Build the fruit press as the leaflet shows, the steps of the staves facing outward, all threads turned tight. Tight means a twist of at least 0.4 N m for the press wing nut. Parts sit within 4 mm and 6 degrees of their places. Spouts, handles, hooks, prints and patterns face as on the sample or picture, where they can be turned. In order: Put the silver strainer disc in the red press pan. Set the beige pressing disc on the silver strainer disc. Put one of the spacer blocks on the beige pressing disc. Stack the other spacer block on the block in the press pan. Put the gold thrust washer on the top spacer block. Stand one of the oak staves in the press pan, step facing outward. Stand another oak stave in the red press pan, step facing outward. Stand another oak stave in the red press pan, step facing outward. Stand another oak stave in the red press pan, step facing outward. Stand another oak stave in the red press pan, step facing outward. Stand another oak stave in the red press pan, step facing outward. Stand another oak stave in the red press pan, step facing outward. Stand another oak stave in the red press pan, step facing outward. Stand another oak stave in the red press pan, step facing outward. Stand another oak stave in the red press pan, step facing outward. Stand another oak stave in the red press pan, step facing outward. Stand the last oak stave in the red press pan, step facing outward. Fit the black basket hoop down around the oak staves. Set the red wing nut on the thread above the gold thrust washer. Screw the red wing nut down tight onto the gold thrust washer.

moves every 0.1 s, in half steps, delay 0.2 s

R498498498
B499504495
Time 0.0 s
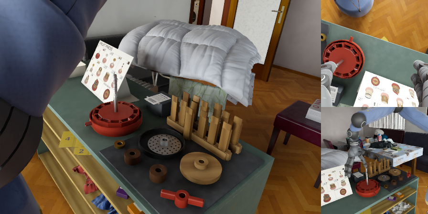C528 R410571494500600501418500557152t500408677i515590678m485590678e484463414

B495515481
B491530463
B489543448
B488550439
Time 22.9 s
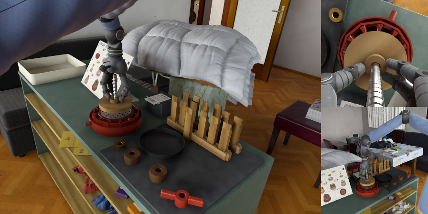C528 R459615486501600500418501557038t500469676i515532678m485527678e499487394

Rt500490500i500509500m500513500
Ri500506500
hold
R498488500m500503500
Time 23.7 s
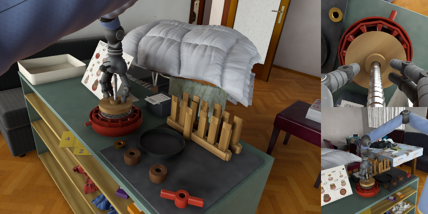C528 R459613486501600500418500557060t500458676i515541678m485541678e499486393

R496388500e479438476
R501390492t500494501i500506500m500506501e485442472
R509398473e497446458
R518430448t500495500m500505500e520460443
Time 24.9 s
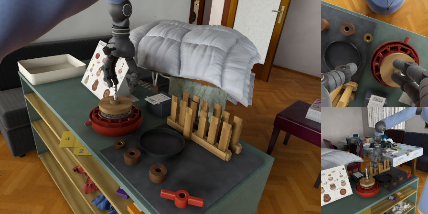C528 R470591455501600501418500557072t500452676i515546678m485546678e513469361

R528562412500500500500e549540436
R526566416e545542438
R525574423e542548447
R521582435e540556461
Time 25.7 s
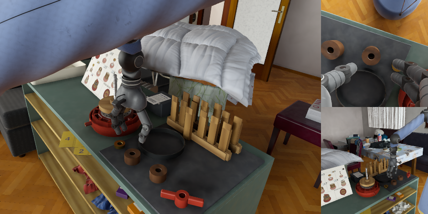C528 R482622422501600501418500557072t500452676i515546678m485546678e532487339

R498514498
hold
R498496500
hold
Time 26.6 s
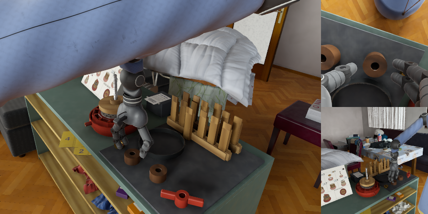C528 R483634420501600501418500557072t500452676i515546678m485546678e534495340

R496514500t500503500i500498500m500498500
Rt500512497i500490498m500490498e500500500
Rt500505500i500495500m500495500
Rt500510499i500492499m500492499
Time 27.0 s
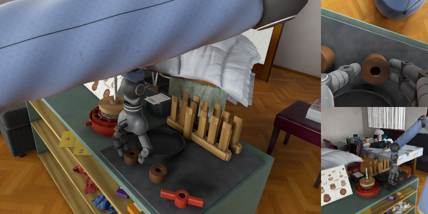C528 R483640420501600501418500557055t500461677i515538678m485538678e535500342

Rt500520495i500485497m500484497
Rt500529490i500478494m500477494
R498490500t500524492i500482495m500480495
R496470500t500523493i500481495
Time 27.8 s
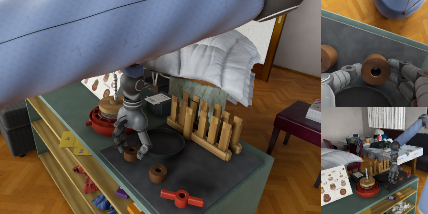C528 R483635420501600501418500557048t500465676i515535678m485536678e534496341

R470416572t500517495e467454542
R469422580i500486497e463458549
R467424580m500485497e460460551
R465424581e458462553
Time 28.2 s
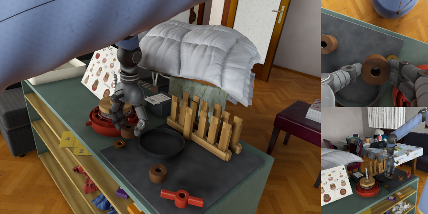C528 R479616431500600501418500557048t500465676i515535678m485536678e527484347

R465424581e458466551
R467424582e456466552
R467426582e452468552
R467426582e450468552
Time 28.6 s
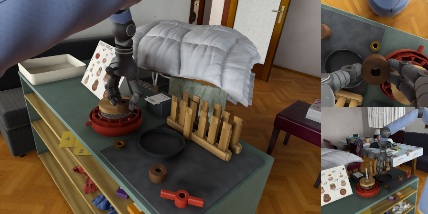C528 R472600448500600500418500557048t500465676i515535678m485536678e518475358

R467428580e448472552
R467426582500500500500e444470551
R465434581e442476553
R465450581e444486557
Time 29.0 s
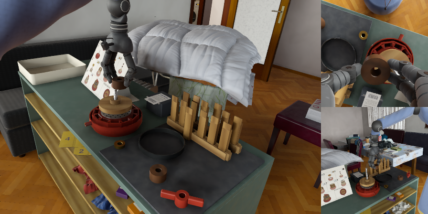C528 R465585466500600500418500557048t500465676i515535678m485536678e506467369

R472476568e456500554
R483510542e480516537
R492526517e498520520
hold
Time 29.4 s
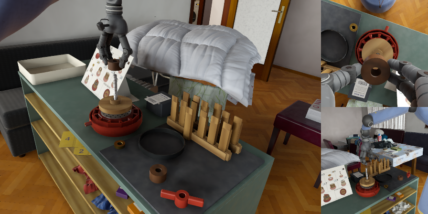C528 R459574482500600500418500557048t500465676i515535678m485536678e494463381

R498500498
hold
hold
hold
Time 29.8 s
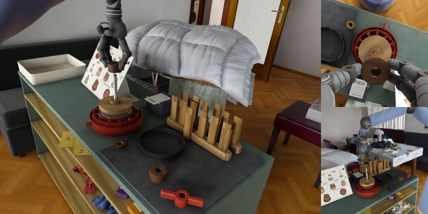C528 R458578484500600500418500557048t500465676i515535678m485536678e494465383

hold
R498500500
hold
hold
hold
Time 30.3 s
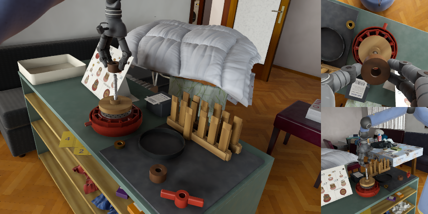C528 R458578484500600500418500557048t500465676i515535678m485536678e494465383

R496504498502500500500
R496510498
R496520498
R496526500
R496532500
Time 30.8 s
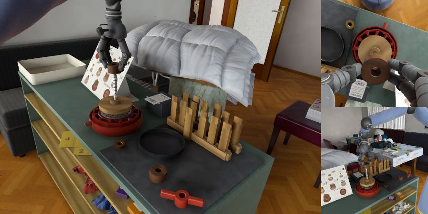C528 R458580484500600501418499557048t500465676i515535678m485536678e495466383

R498536500
R498556500e512534515
R496574500e516546518
R496586500e517554522
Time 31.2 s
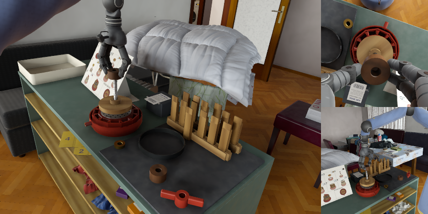C528 R458587484500600501418499557048t500465676i515535678m485536678e497471385

R498588500t500513497i500490498m500488498e517558522
R498568500t500504499i500497499m500496499e514546516
R498546498502500500500t500499500i500501500m500501500e509532511
R496520498t500498500i500502500m500502500
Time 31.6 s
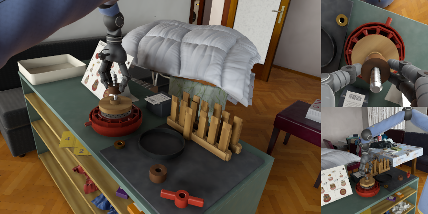C528 R458604484500600501418499557048t500465676i515535678m485536678e499481389

Rt500497500i500503500m500503500
Rt500496500i500504500m500504500
Rt500490500i500509500m500509500
Rm500507500
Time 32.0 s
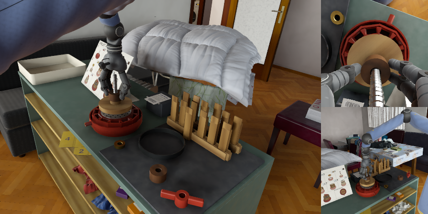C528 R458611484500600501418499557053t500462676i515537678m485538678e501484391

R498492500i500506500
R498474500
R498452500
R496426500
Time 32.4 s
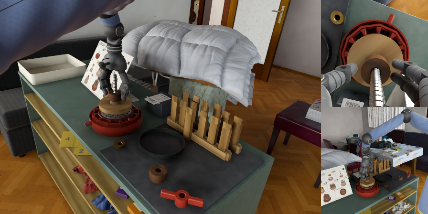C528 R458610484500600502418499557070t500453676i515545678m485546678e501484390

R496408498e484450482
R500396498e479440478
R506402485e488444469
R521424459
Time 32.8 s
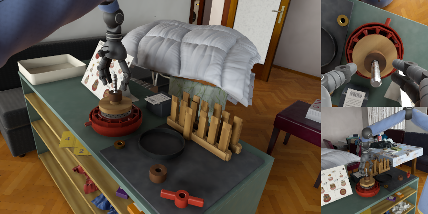C528 R458596484500600502418499557071t500452676i515546678m485546678e499476387

R536454433
R545492420
R548522414498500500500e552508431
R546540414e553516433
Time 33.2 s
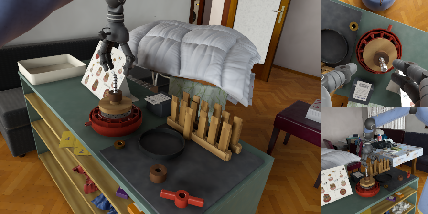C528 R463580476500600502418499557071t500452676i515546678m485546678e501466375

R543544416e553520433
R543546418e551526438
R545544418e549526436
R545544418e547528434
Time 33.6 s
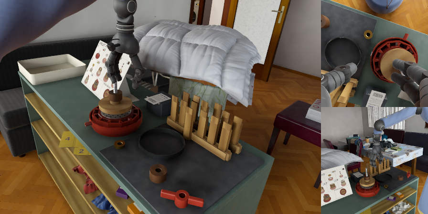C528 R473588458500600502418499557071t500452676i515546678m485546678e513468360

R543546418e542528433
R545546418e540530431
R545546416e540532427
R543546418e538532427
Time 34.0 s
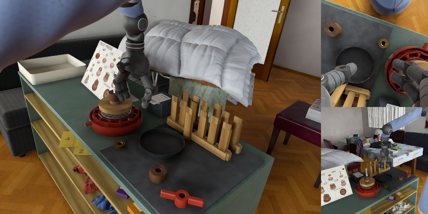C528 R483598440500600502417499556071t500452676i515546678m485546678e523473345

R543546418e534532428
R545544418e530532426
R545546418
R543550420
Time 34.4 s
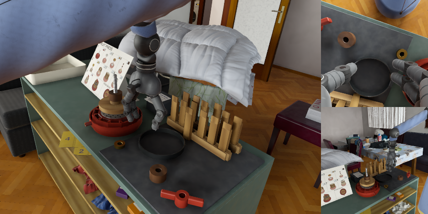C528 R494608423500600502417499556071t500452676i515546678m485546678e531480329

R540556427
R531564440498500498500e521542453
R521562459e515538476
R509552477e513534490
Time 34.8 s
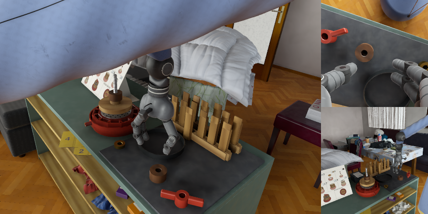C528 R503620406500600502418499557071t500452676i515546678m485546678e537488312

R503532492
R498514498
hold
hold
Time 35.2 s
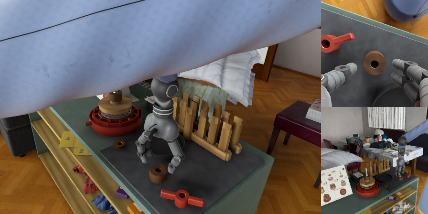C528 R507631400500600501417500556071t500452676i515546678m485546678e539494310

hold
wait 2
R498496502
hold
R498496500
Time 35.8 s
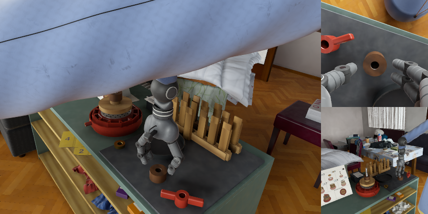C528 R507632400500600501418500557071t500452676i515546678m485546678e539495310

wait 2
R498516500
R498534500t500504500i500496500m500496500
R498540500t500505500i500495500m500495500
R498532500t500509500i500491500m500491500
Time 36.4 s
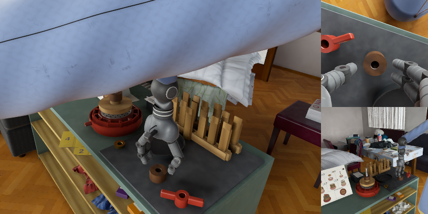C528 R507633400500600501418500557071t500452676i515546678m485546678e540496310

R496518500t500503500i500498500m500498500
R496506498t500512498i500491498m500490498
Rt500505500i500495500m500495500e500500498
Rm500495500
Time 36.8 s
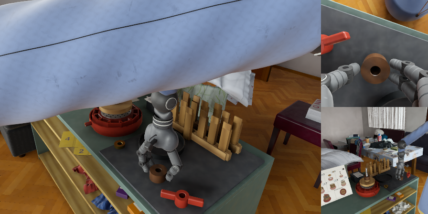C528 R507640400500600501418500557058t500459676i515540678m485540678e541501312

Rt500504500i500497500m500497500
Rt500517496i500489498m500488497
R498494502t500527491i500480495m500480495
R496478502m500480495
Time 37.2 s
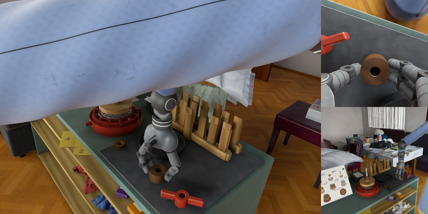C528 R507640400500600501418500557051t500463676i515536678m485536678e541500313

R495458505t500524492i500480495m500479495
R484438522t500521494i500482496m500481496
R473428545500498500500t500520495i500483496m500482496e482456534
R460428567t500519495i500484496m500484496e479454557
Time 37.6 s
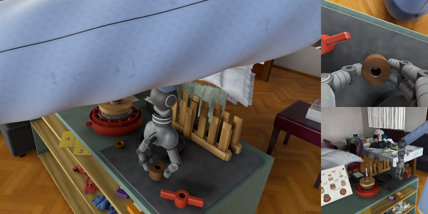C528 R507636400500600501417500556047t500466676i515535678m485535678e540498312

R453432578500498500500t500518495i500486496m500485496e476460569
R451436582500496500500t500517496i500487497m500486497e474464572
R454436584t500516496e470464574
R451438582500498500500i500488497m500487497e468468572
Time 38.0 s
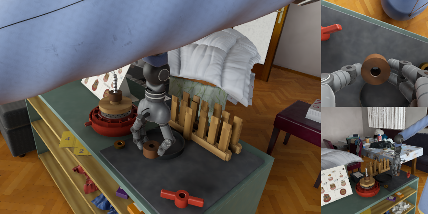C528 R499622412500600501417500555047t500465676i515535678m485535678e536488322

R449436582500498500500t500516496e466468570
R451436580500496500500i500488498e464470569
R451436582e462470567
R451438582500498500500t500515496m500488497e461472565
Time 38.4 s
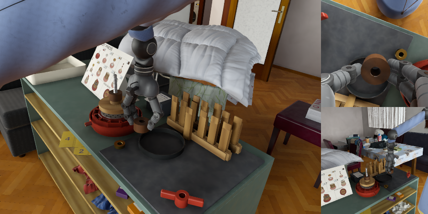C528 R490609430500600501416500554048t500465676i515535678m485535678e528480338

R451438580500498500500e459472563
R451436580i500489497e455472562
R451438580500496500500e453474562
R453438580e451476562
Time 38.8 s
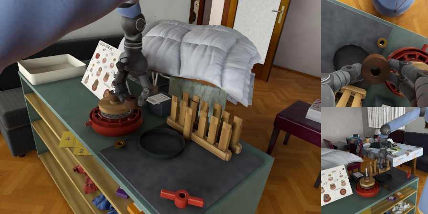C528 R479596448500600500415500552048t500465676i515535678m485535678e519472353

R451438582502498500500e447474561
R451440582502498500500e443476561
R451442582500496500500e439478564
R451458580e441490565
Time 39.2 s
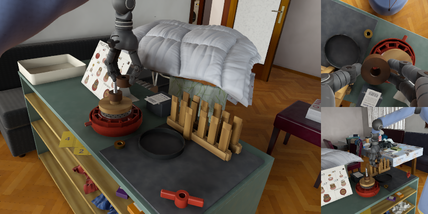C528 R470583465500600500414500550048t500465676i515535678m485535678e507466366

R454480574502498500500e449502562
R470508550502498500500
R486524522
R495522505
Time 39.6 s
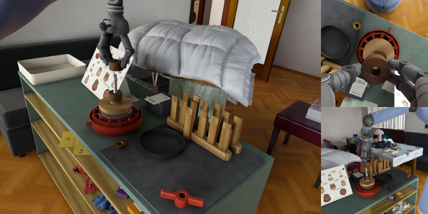C528 R460574482500600500413500549048t500465676i515535678m485535678e494463380

hold
hold
hold
hold
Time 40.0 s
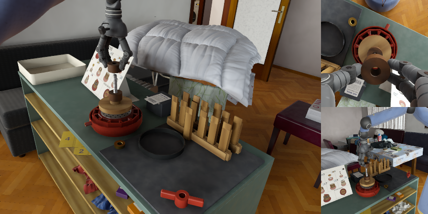C528 R458578485500600500412500548048t500465676i515535678m485535678e493465383

hold
hold
R498500498
hold
hold
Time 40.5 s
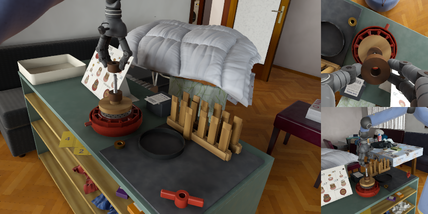C528 R458578485500600501412499548048t500465676i515535678m485535678e494465383

hold
R496502500
R496510500
R498518500
R498522500
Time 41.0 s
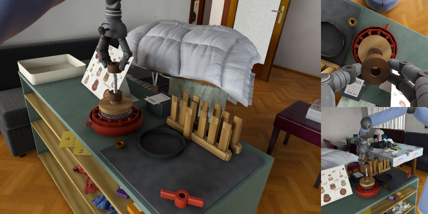C528 R458579484500600501412499548048t500465676i515535678m485535678e494466383

R498526500
R496528500
R496538498
R496548498e508528515
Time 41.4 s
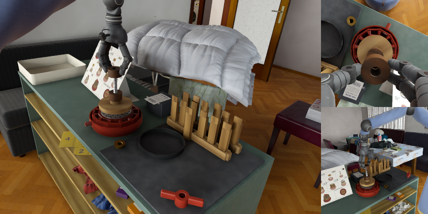C528 R458584484500600501412500548048t500465676i515535678m485535678e495469384

R498560500
R498562500
R498552500
R498534500
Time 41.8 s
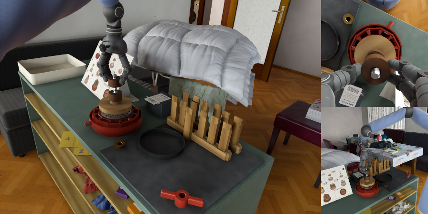C528 R458596484500600500412500548048t500465676i515535678m485535678e497474387

R498514500
R496502498
hold
hold
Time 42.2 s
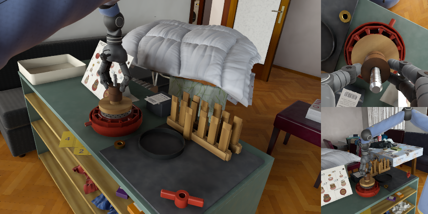C528 R458602485500600501412500548048t500465676i515535678m485535678e499480389

R498500500i500489498m500488498
Rt500505501i500498501m500497501
Rt500483506i500519505m500518505
Rt500458505i500539505m500542504
Rt500447499i500548499m500544500
Rt500460495i500534496m500533496
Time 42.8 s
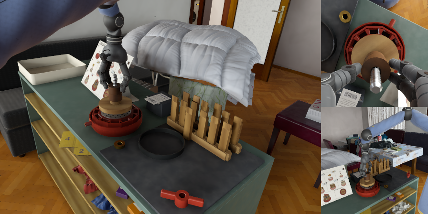C528 R458602484500600501412499548064t500457680i515544681m485544682e499480389

Rt500482495i500520495m500520495
Rt500492497i500510497m500512497
Rt500495498
R498494500t500502499i500497499m500497499
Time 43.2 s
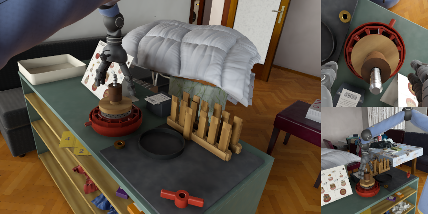C528 R458603484500600501412499548152t500411678i515587679m485586679e499480389

R498480500500498500500t500512500i500488500m500489500
R498462500500494500500m500489500e489476495
R498440498500484500500t500511500i500489500m500489500
R497428492500474500500t500508499i500489499m500490499
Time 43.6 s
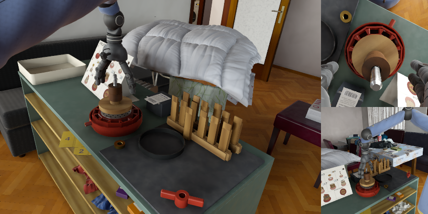C528 R458600484500600501412499547143t500416677i515581679m485582679e499479389

R503436471500468500500t500506500i500489500m500490500
R508454451500464498500t500506500i500489500m500489500
R512488434500464500500t500506500i500488500m500488500e520472449
R513520426498464500500t500507500i500488500m500489500
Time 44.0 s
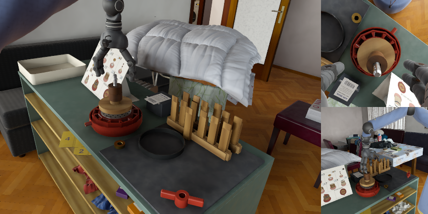C528 R459587480500600501404500529120t500426677i515568678m485569678e497469383

R513542426498464500500t500508500i500488500m500489500
R514550430500464500500t500509500i500488500m500489500
R512552434500464500500t500509500i500488496m500488499
R512554434500464500500t500509500i500488491m500488494
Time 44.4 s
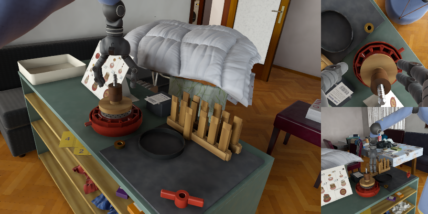C528 R462592465500600501400500502098t500435677i515554678m485556678e503465372

R509556439500464500500t500509500i500487484m500488488e527516475
R509560441498464500500t500509500i500494491m500488484
R508564447498464500500t500510497i500497493m500496493
R509570453500464500500t500511490i500498495m500497493
